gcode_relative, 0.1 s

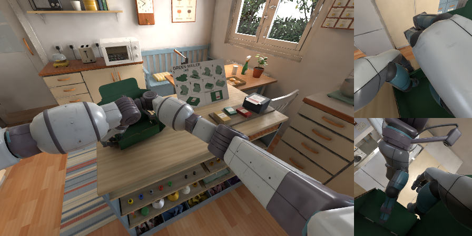R 814 131 110, -3 78 -63, -22 60 77, 50, tips 20 28 152, 30 98 155, 6 99 154. L 770 97 33, 37 -13 -92, 6 -98 17, 4, tips 27 -47 152, 30 -73 153, 5 -71 152. Base. Head -19 38. Camera 206 -29 551, 75 -26 -61, -33 -95 0

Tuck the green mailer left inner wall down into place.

T1 G91 G1 X-0.1 Y0.1 Z-0.6 A0.0 B0.0 C0.0 S63.9
T1 M100 (thumb) 0.5 -1.8 0.1
T2 G91 G1 X0.0 Y0.0 Z0.0 A0.0 B0.0 C0.0 S0.0
